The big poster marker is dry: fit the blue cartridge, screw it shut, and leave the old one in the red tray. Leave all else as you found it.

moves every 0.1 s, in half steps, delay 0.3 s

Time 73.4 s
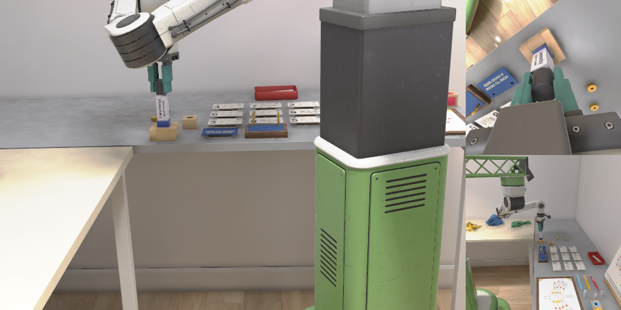C519 R451597664499600500415500552029e451549582

R500500500498612499500
R501500498500614500500e488462500
R501498498500614500500
R501498498500614500500
R500498500498614499500e489464507
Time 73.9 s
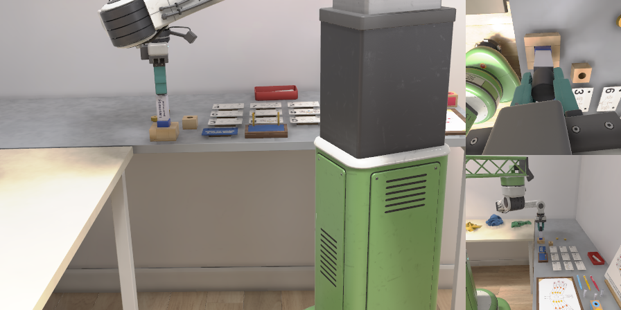C519 R451597664500600500501500600029e447539582

R500500500499614502500
R500500500499614502500
R501500498500614500500e491466507
R500498500500614500500
R501498498500614500500
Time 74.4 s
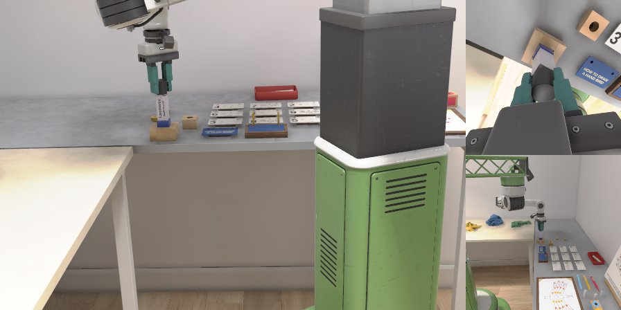C519 R451597664500600501587500550029e445530582

R500498500500614500500
R500500500500614500500
R500500500500614500500e493470508
R501498498500614500500
R501498498500614500500
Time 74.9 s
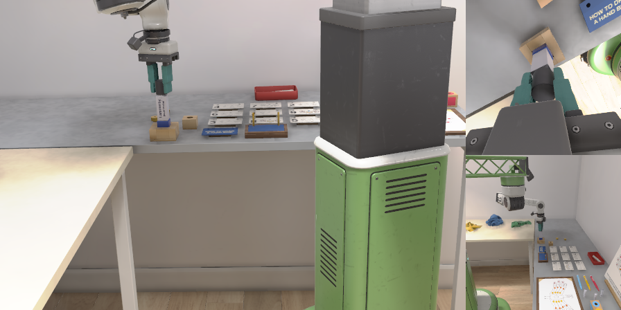C519 R452597664501600501587500450029e443523583

R500500500500614500500
R500500500500614500500e496478507
R500498500500614500500
R501498498500614500500
R500500500500614500500
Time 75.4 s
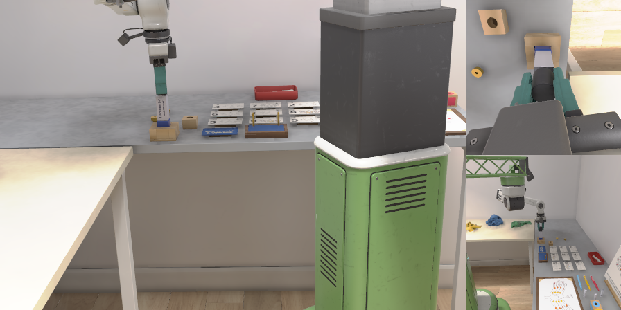C519 R452597664500600500501500400029e442517585

R500500500500614500500e499496502
R500500500500606500510
R501498498500568500508
hold
hold
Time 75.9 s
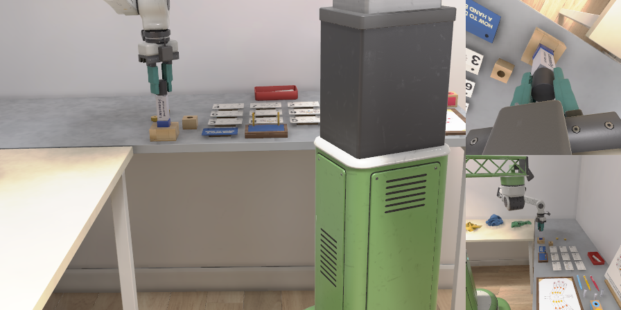C519 R451597664500600500414500448029e441513587

hold
R500500500
hold
hold
hold
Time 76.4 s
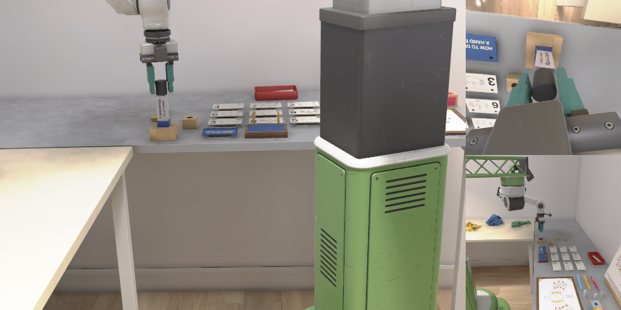C519 R452597664500600500403500476037e441512586

R500500500500454500500
R500498500500408500500
R500498500500388500500e502516492
R500500500500388500500
R500500500500386500500
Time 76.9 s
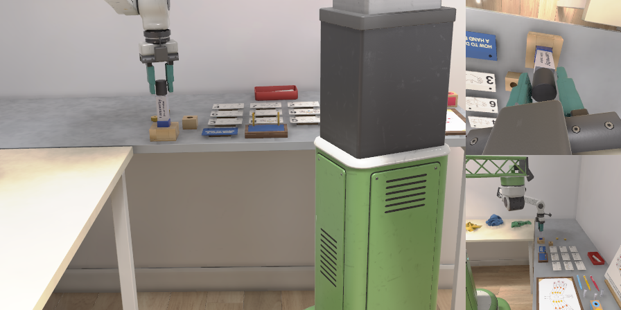C519 R452597664500600499407500464037e441513586

R500500500500386500500e503516495
R500500500500386500500
R500500500500386500500
R500498500500386500500
R502498501500386500500
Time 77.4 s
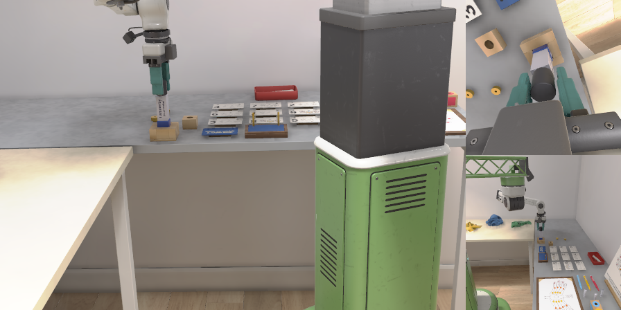C519 R451597664501600500482500402037e442518585

R502500501500386500500e504520500
R500500500500386500500
R500498500500386500500
R500500500498386499500
R500500500498388499500e505526499
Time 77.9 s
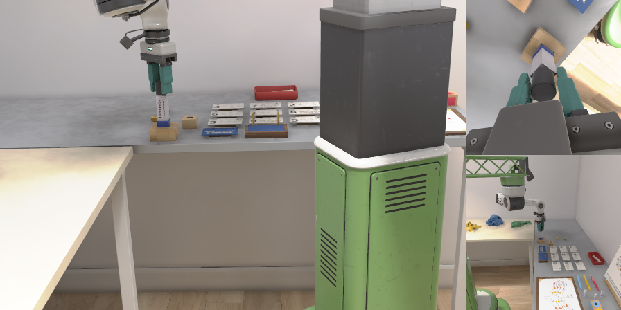C519 R452597664501600501576500435037e443525583

R500500500500388500500
R501500498500386500500
R500500500500386500500
R500498500500386500500e509530501
R500500500500386500500
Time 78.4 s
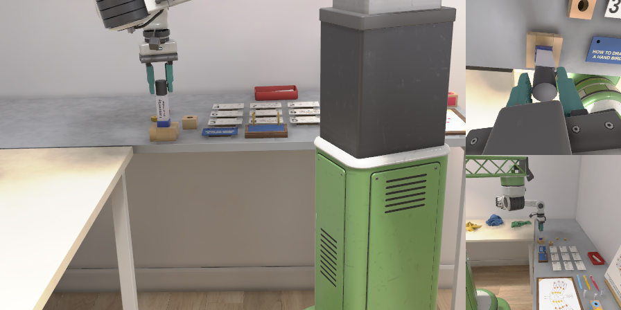C519 R451597664500600501595500532037e445532582

R500500500500386500500
R502500501500386500500e512536503
R500498500500386500500
R500498500500388500500
R500500500500388500500e509522505
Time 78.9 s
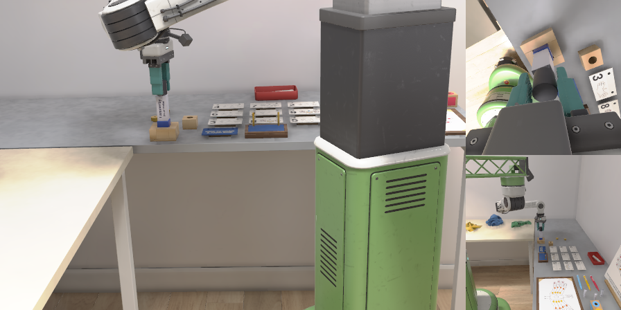C519 R451597664500600501520499598037e448542581

R500500500500386500500e502506504
R501500498498386499500
R502500501500394500500e513532505
R502500501500432500500
R500500500500474500500
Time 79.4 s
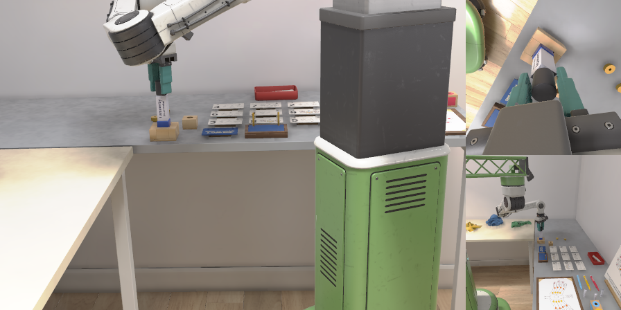C519 R451597664499600500426499567037e451549582

hold
R500498500500500500463
hold
hold
hold
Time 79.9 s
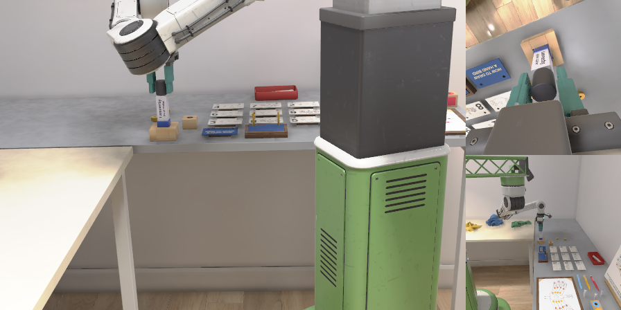C519 R451597664500600500402500522037e453553583

hold
hold
R500500500500508500500
R500500500500546500500
R500500500500588500500e484464495
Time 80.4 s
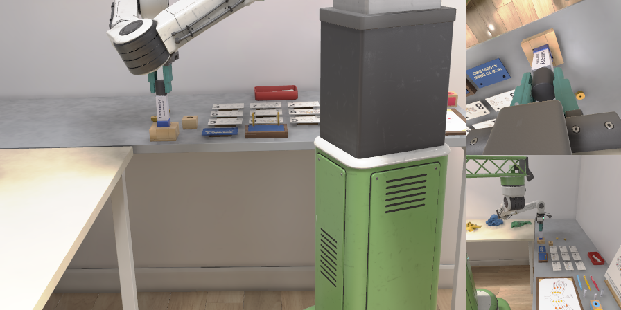C519 R451597664500600500402500522029e453553583

R500500500500610500500
R500500500500614500500e482456494
R500500500500614500500
R501500498500614500500e486458496
R501500498500614500500
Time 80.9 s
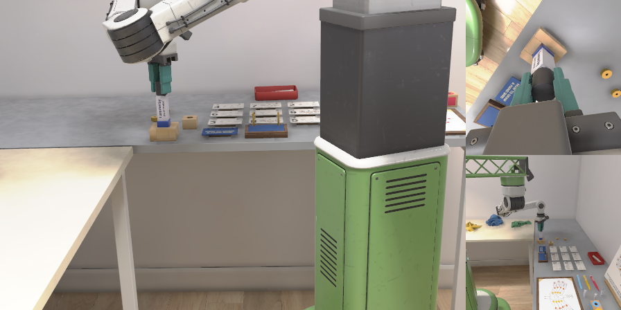C519 R451597664500600500435500576029e450548582

R501500498500614500500
R500500500500612500500e487462502
R500500500500612500500
R500500500500614500500
R501500498500614500500e492468502
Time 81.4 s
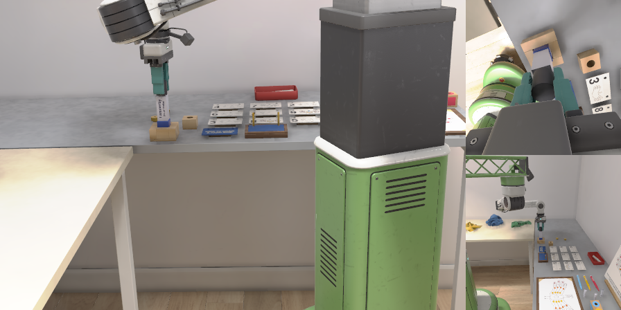C519 R451597664500600501532499595029e447537581

R501500498500614500500
R500500500500614500500
R500500500497614501500e490472508
R500500500499614502500
R501500498500614500500e493468508
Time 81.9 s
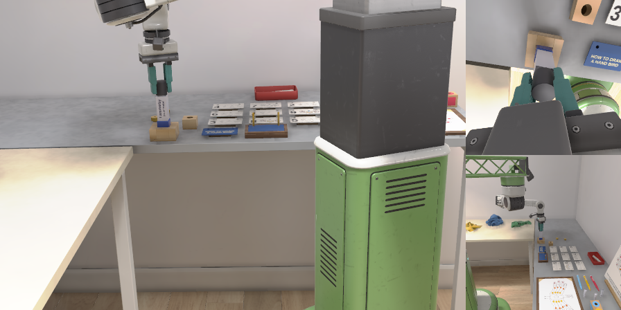C519 R451597664500600501598499521029e444529582

R501500498500614500500
R501500498500614500500
R500500500500614500500
R500500500500614500500e495476509
R500500500499614502500
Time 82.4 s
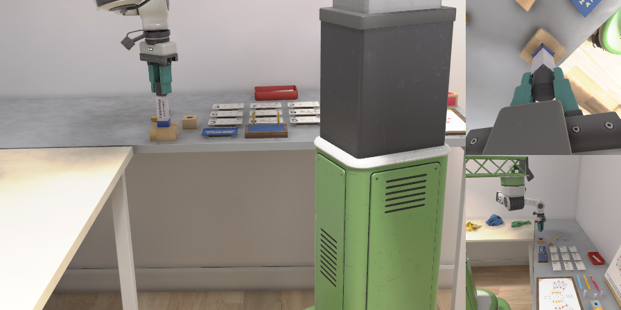C519 R452597664500600501567500426029e443521583

R500500500499614502500
R500500500500614500500
R498500499500614500500e497480505
R498500499500614500500e499492502
R500500500500614500500
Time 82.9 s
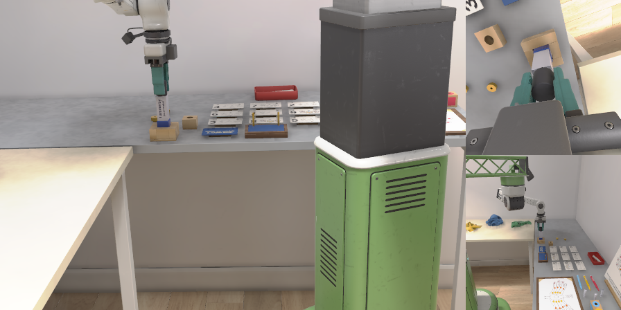C519 R452597664500600500471500404029e441516586

R500500500500606500510
R500500500500568500508
hold
R501500498500504500500
hold
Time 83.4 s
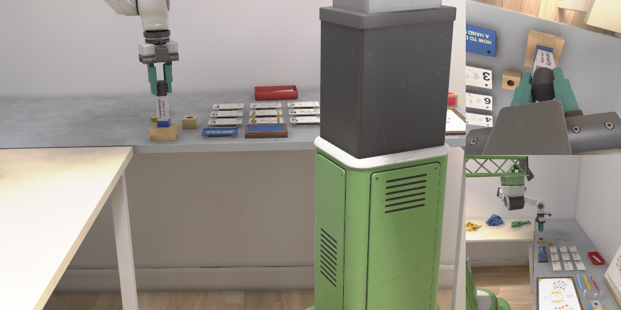C519 R451597664500600500404500471029e441513586

hold
R500498500
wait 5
R500500500500458500500
R500500500500414500500
R500500500500394500500e502514497
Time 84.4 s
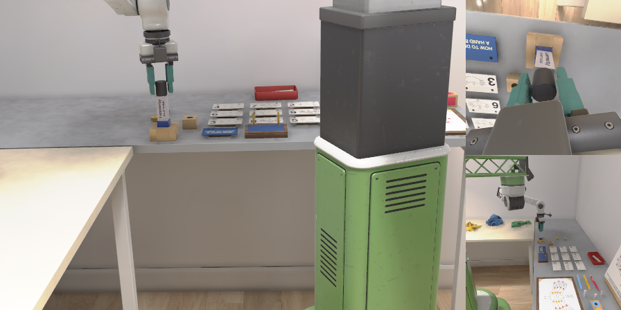C519 R451597664500600500403500476037e441513586

R502500501500394500500
R500498500500394500500
R500498500500394500500
R500500500500394500500
R500500500500394500500e504516498
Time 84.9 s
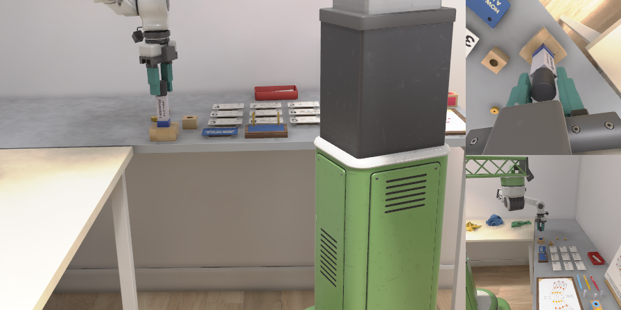C519 R452597664500600500448500414037e441516585

R500500500498394499500
R500500500498396499500
R500500500499396502500
R502498501499402502500e503518495
R502500501500436500500
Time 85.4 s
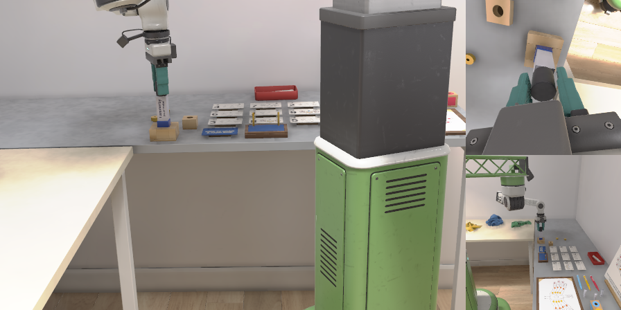C519 R451597664501600500541500409037e443521584

hold
R500500500500496500500
R500498500500500500486
hold
hold
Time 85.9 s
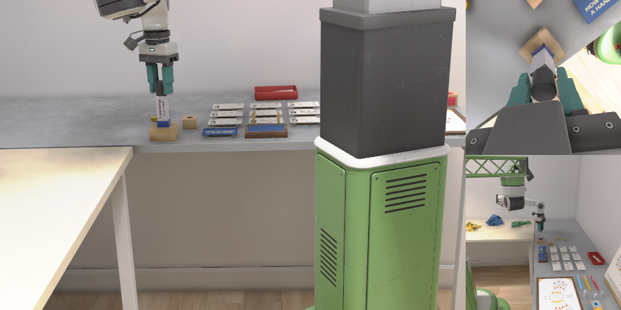C519 R452597664500600500584500445037e443526583

hold
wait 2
R501500498500506500500
R501500498500538500500
R501500498500572500500
R500500500500590500500
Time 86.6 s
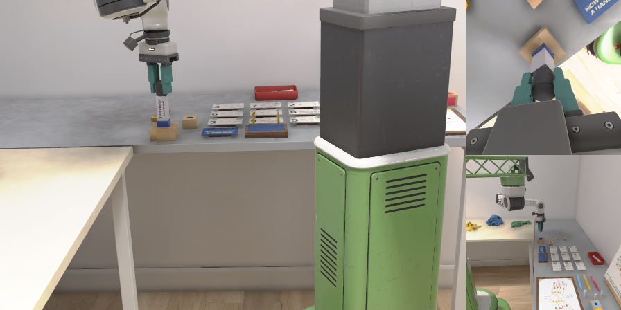C519 R452597664500600500584500445029e443526583

R500500500500594500500e494474510
R500500500500594500500
R500500500500594500500
R501500498500594500500
R501500498500592500500
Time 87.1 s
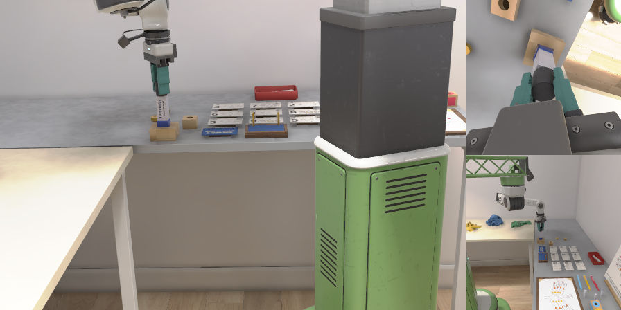C519 R451597664501600500537500407029e443522584

R501500498500584500500e497480510
R500500500500574500500
R500500500500562500500
R500500500500550500500
R501500498500530500500
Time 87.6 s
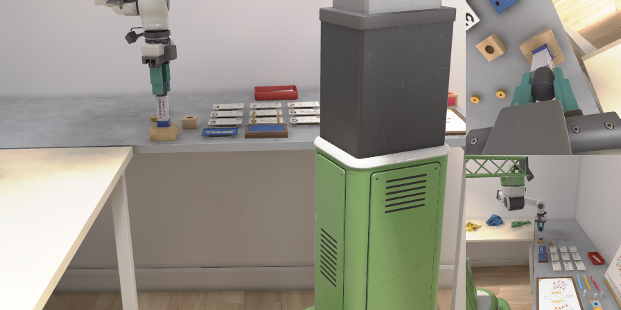C519 R451597664500600500457500410029e442517585

R501500498500512500500
hold
hold
R501500498500502500515
hold
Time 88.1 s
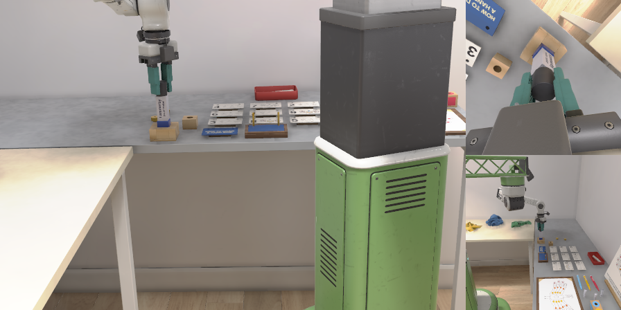C519 R452597664500600500429500430029e441515586

hold
hold
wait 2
R500488500500500500526
R500470500
R500450500
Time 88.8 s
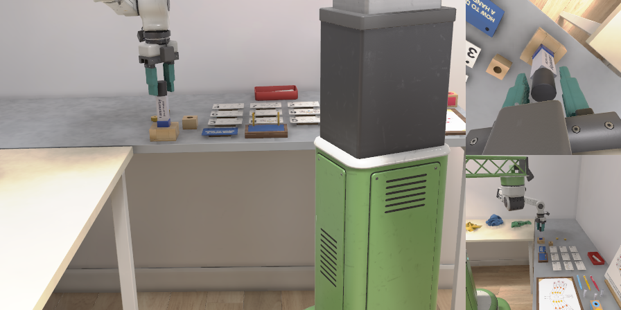C519 R452597664500600500428500430044e441515585

R500432500
R500422500
R500422500e505484491
R500434500
R500452500
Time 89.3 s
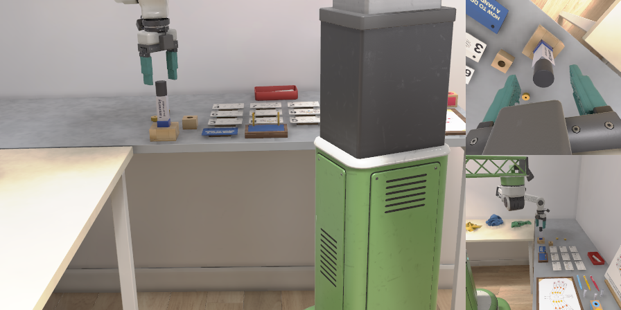C519 R452588664500600500428500430070e442510584

R500470500
hold
hold
hold
hold
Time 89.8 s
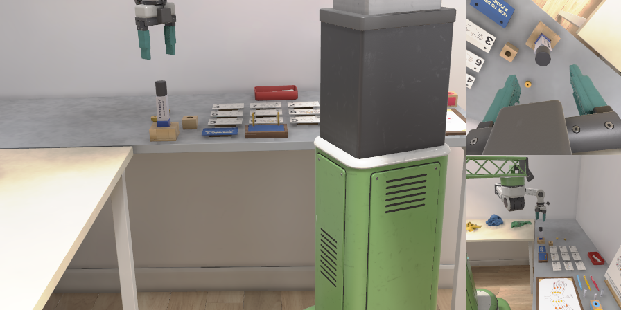C519 R451572664500600500428500430070e443505582

hold
hold
hold
hold
hold
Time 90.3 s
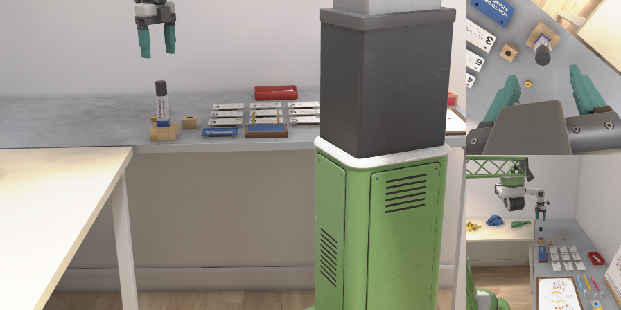C519 R451572664500600500428500430070e443505582

hold
hold
hold
hold
hold
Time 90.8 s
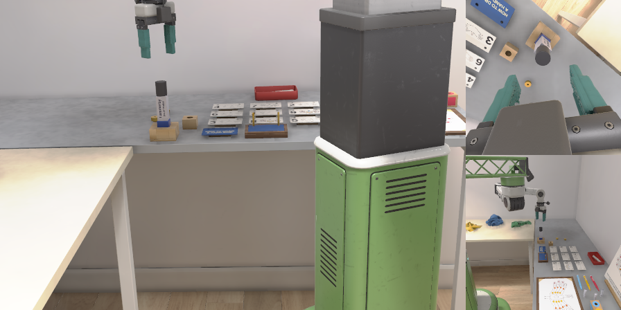C519 R451572664500600500428500430070e443505582

done
